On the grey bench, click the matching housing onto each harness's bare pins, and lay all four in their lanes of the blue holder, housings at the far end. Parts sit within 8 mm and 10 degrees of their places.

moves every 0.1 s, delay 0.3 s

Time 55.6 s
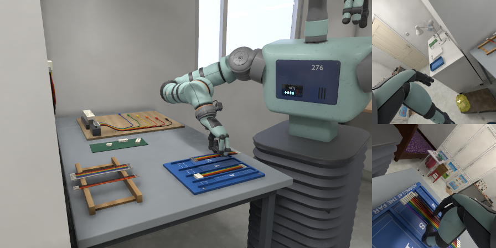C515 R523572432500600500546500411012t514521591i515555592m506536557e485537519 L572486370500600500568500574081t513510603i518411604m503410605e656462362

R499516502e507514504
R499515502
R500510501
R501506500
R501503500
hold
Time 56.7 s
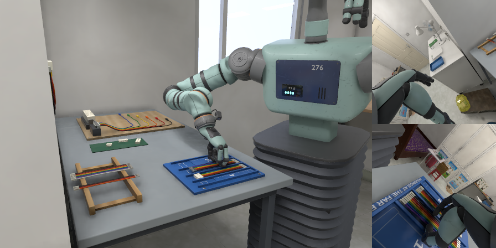C515 R523580432500600500545500411012t514521591i515555592m506536557e488543521 L572486370500600500568500574081t513510603i518411604m503410605e656462362

R501496501t499497500i500503500
R500495500t499496500i499506500m500500503
R500493500m500500504
R500489501t500499499m500500504
R496485504m500500503
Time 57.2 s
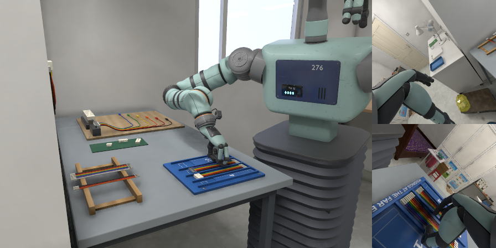C515 R523579432500600500545500411016t514519591i514558592m506536557e488542521 L572486370500600500568500574081t513510603i518411604m503410605e656462362

R490482508
R477481517501501500500
R465482526501502500500
R459486531500502500500e506468539
R457489532500502500500e510472537
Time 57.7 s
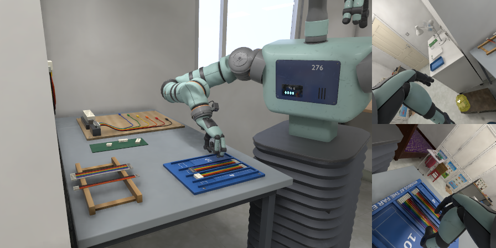C515 R519572435500600500545500411020t513517590i514562592m506536562e486537523 L572487370500600500568500574081t513510603i518411604m503410605e656462362

R456492531500502500500
R455494531
R456496532501501500500
R456498532501502500500
R455499532500502501500
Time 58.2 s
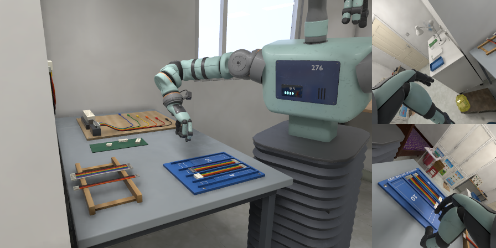C515 R493566453500600500542500409020t513517590i514562592m506536562e491516545 L572486370500600500568500574081t513510603i518411604m503410605e656462362

R456500533500502501500
R456501533
R456502533501502501500
R456504533
R456506533501502500500
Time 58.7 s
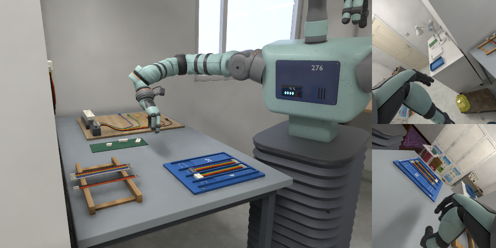C515 R468566471500600499539499408020t513517590i514562592m506536562e495512552 L572486370500600500568500574081t513510603i518411604m503410605e656462362

R457508532501502500500
R459511530501502501500
R469515523501502501500
R481516515502502500500
R492510507
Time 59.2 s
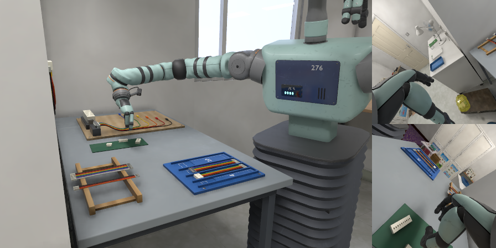C515 R443569488500600499536499407020t513517590i514562592m506536562e493519548 L572486370500600500568500574081t513510603i518411604m503410605e656462362

hold
hold
hold
hold
hold
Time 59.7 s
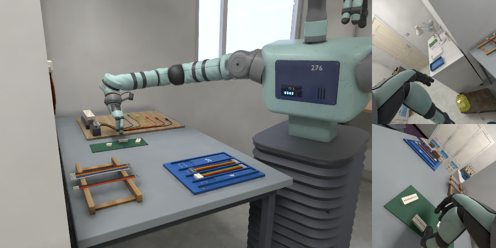C515 R437574492500600500534500406020t513517590i514562592m506536562e491522545 L572486370500600500568500574081t513510603i518411604m503410605e656462362

R502498500
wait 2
R505510502499502501500t500503500i500497499
R506521504499503501500t500502500
R504520503500502500500t500506499i501493498m500500498
R502512501t501500500i500499500m500500501
R502505500t501504499i501496499m500500499
